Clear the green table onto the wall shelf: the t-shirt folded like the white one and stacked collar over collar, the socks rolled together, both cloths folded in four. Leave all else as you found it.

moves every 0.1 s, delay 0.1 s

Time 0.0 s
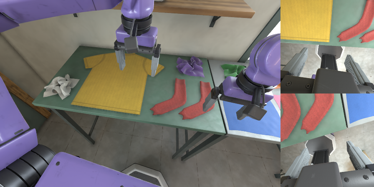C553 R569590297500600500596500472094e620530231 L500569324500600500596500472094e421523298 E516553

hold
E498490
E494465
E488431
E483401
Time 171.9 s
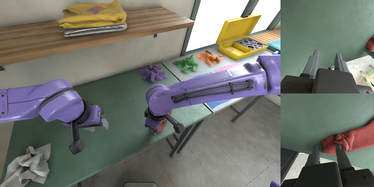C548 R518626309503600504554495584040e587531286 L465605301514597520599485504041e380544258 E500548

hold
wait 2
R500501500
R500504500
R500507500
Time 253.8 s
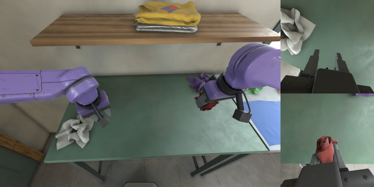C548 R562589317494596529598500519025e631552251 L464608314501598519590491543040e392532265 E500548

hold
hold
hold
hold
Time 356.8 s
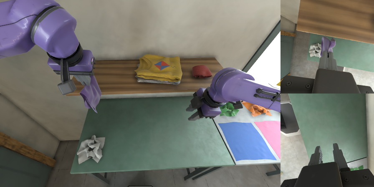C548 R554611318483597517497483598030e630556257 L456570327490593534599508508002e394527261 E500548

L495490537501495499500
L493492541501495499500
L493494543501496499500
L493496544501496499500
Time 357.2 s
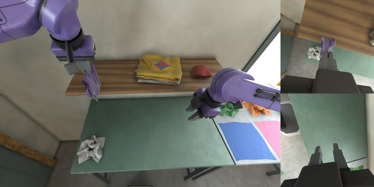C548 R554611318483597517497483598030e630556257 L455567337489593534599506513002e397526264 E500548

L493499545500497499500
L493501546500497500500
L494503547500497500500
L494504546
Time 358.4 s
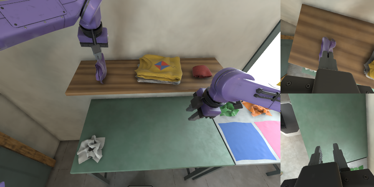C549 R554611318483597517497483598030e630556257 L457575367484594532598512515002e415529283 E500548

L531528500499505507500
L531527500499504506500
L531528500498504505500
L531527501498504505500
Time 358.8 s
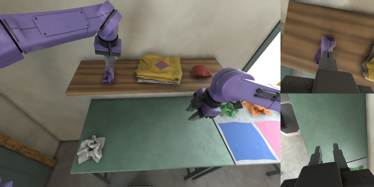C548 R554611318483597517497483598030e630556257 L468584368478592531598520509002e425531289 E500548

L530527501498504505500
L528525501499503505500
L524522500499502504500
L519517500499502503500
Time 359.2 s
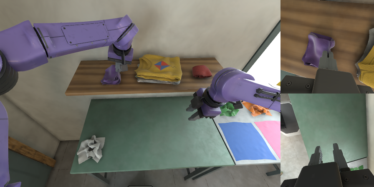C549 R554611318483597517497483598030e630556257 L477593368474592530597525505002e433534293 E500548

L512511499
hold
hold
hold
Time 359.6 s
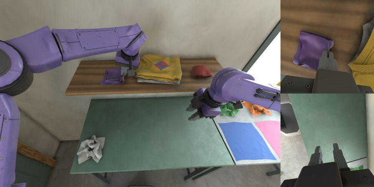C549 R554611318483597517497483598030e630556257 L481596368473592530596527503002e436535294 E500548

L500500500
hold
L501500500
L504503501
L508506501500500501520
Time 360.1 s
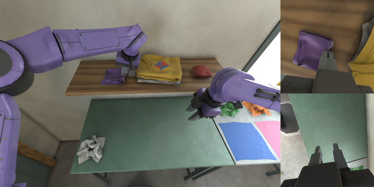C548 R554611318483597517497483598030e630556257 L481596368473592530596527503002e436536294 E500548

L509506501
hold
L504500500
L502496500
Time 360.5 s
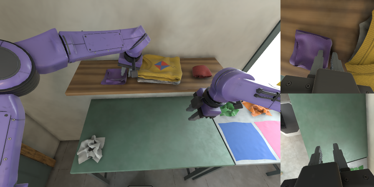C549 R554611318483597517497483598030e630556257 L484598368472591530596528503022e439537295 E500548

L500488498
L499480497500499499500
L496474496500496495500
L492473495499492490496
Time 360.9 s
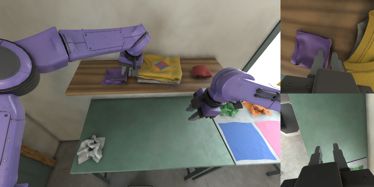C549 R554611318483597517497483598030e630556257 L484595368472591530596528503022e439536294 E500548

L487476494499488486500
L484480494499486485500
L486487495499489488500
hold
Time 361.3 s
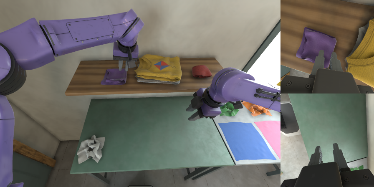C548 R554611318483597517497483598030e630556257 L480587366482595526598514515018e431533291 E500548

hold
hold
hold
hold
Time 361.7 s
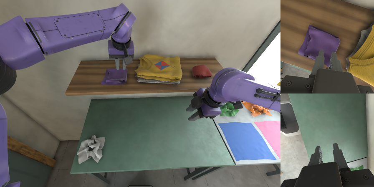C548 R554611318483597517497483598030e630556257 L479586366485596525598510518018e429533291 E500548

hold
hold
hold
hold
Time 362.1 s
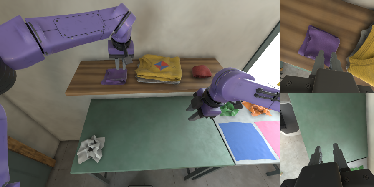C548 R554611318483597517497483598030e630556257 L479586366485596525598510518018e429533291 E500548

L498501500498496498500
L495503500496491496497
L492505500494487494500
L491508500494485493500
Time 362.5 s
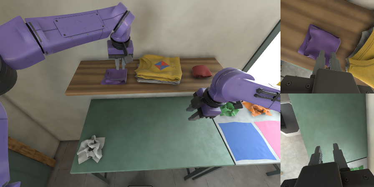C548 R554611318483597517497483598030e630556257 L478586366486597521596508525015e429534292 E500548

L492510500493484493500
L493512499493483493500
L495513499493482493500
L496515499493483493500
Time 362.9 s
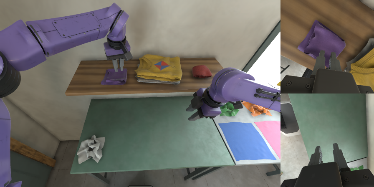C548 R554611318483597517497483598030e630556257 L476589366490599513592504539015e428536293 E500548

L498517500495487494500
L498520500
L499521500e496506503
L500521499
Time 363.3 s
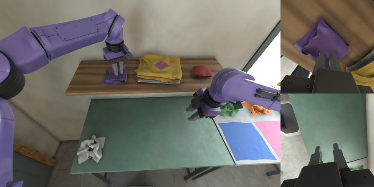C549 R554611318483597517497483598030e630556257 L475595366495600507586501551015e427539295 E500548

L500515499
L500509500
L500503500
hold
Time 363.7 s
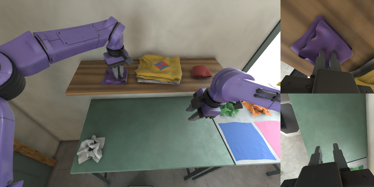C548 R554611318483597517497483598030e630556257 L475600366495600507586501551015e426541295 E500548

L500500500500500500497
hold
hold
hold
hold
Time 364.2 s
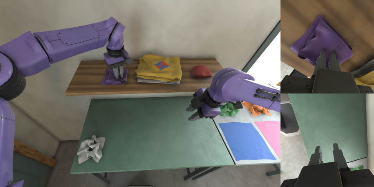C548 R554611318483597517497483598030e630556257 L475600366495600507586501551012e426541296 E500548

L500501500
L500503499500500499503
L500504499
L500504499
L500504500500500500497
hold
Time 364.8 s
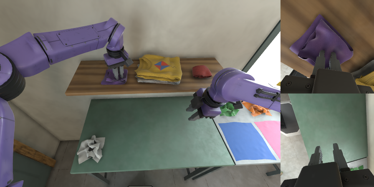C548 R554611318483597517497483598030e630556257 L475600365496600507586500551014e426541296 E500548

hold
hold
hold
hold
L499502500500500501510
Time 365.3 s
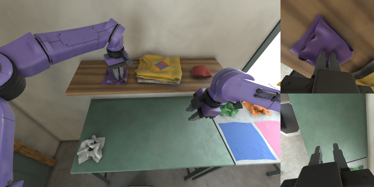C548 R554611318483597517497483598030e630556258 L475601366496600507586500551012e426542296 E500548

L497501499499500502500
L495501498499500503510
L493501497
L492501497500500502510
